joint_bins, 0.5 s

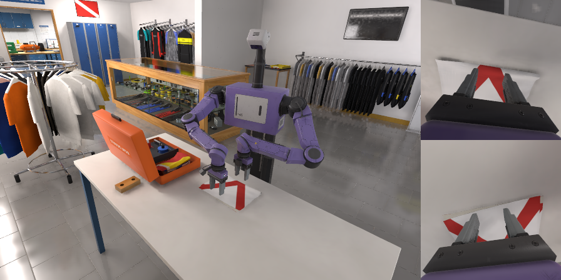R joints 66 12 96 76 -80 -103 -69, 506 10 56, -1 0 -100, -26 -97 1, 55. L joints 44 35 103 124 -88 -121 109, 319 61 56, 0 0 -100, 26 97 0, 55. Torso joints 824. Base. Camera 1374 487 776, -78 -47 -41, -52 85 2

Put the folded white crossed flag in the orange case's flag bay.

127 127 127 126 126 131 126 149 127 128 127 127 125 130 126 150 128 128 128 128
